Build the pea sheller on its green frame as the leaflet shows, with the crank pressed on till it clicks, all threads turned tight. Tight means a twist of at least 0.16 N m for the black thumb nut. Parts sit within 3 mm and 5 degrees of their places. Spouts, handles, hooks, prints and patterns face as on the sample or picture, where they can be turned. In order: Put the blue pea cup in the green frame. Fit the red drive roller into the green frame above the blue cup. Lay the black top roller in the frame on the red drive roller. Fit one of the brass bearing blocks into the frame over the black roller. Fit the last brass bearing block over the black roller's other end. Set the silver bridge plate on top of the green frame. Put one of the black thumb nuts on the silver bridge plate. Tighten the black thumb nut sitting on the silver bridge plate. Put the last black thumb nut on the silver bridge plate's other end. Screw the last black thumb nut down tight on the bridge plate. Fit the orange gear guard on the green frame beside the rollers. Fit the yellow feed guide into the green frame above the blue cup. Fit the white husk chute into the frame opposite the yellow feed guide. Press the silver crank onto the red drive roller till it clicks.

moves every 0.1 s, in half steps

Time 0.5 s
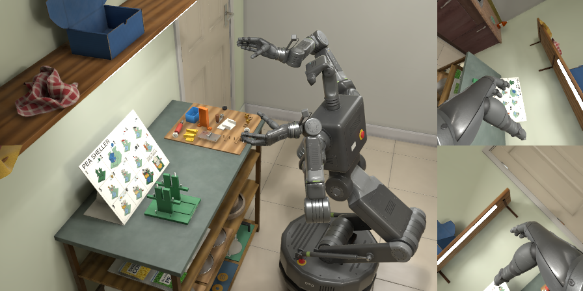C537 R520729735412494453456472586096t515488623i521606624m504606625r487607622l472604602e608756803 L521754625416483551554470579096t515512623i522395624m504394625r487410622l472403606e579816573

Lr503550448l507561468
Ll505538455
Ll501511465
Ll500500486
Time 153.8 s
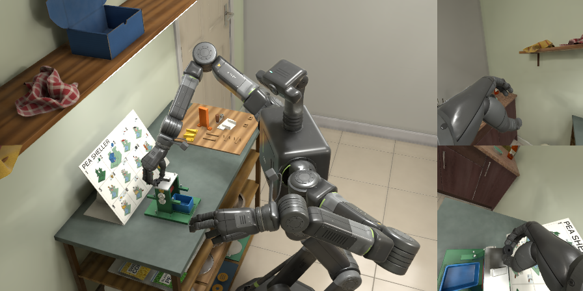C537 R428802603500600500425500434019t515529624i523562625m506562625r490543556l478542551e478708675 L484719462433565535573550547062t515492624i524415625m506415625r490460566l479461559e602739456

R499506502
R499506502
hold
hold
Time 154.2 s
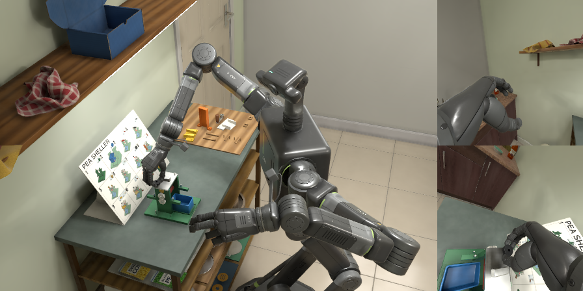C537 R428803603500600500425500434019t515529624i523562625m506563625r490543556l478542551e477709675 L484719462433565535573550547062t515492624i524415625m506415625r490460566l479461559e602739456

hold
R499504504t499509498m500494498
R499506502500502500500t499510498i500496500l501500500
R499506502500514500500
R499502504500528500500
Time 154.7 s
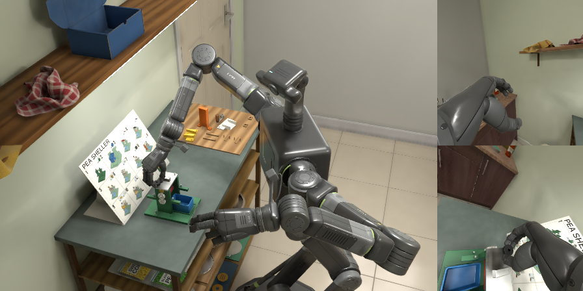C537 R428804603500600500422500438018t514529624i524562625m506563625r490543556l478542551e477711676 L484719462433565535573550547062t515492624i524415625m506415625r490460566l479461559e602739456

R499502504500552500500t500512497i499496499m499492497
R499502504500572500500t501513496i499495498
R499502504500584500500m499491496
R497502503500586500500t501510497i499496498m500493497
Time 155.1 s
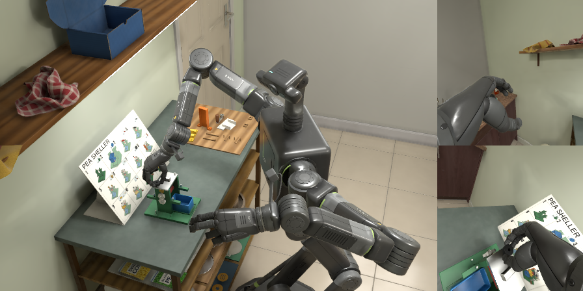C537 R428804603500600500404500473017t514530624i524562625m506563625r490543556l478542551e474715675 L484719462433565535573550547062t515492624i524415625m506415625r490460566l479461559e602739456

R497502503500570500500t500503499i500498500m500498499
R499502504500544500500t500499500i500501500m500501500
R501502504500508500500t500499500i500502500m500502500
R499502504500474500500t500499500i500503500m500502500
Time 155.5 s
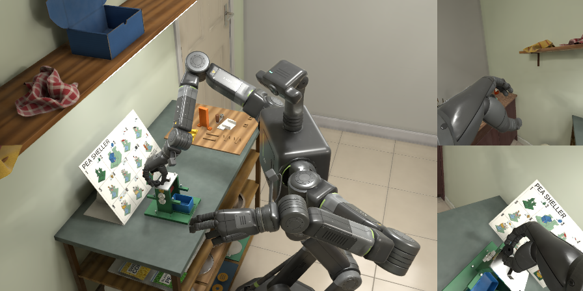C537 R428804603500600500400500503021t514528624i524563625m506565625r490543556l478542551e470715668 L484719462433565535573550547062t515492624i524415625m506415625r490460566l479461559e602739456

R499502504501438498500t500498500i500503500m500502500
R499500504501414498500t500496500i500503500m500503500
R499498502500414500500
R500498500497426501500t500499500
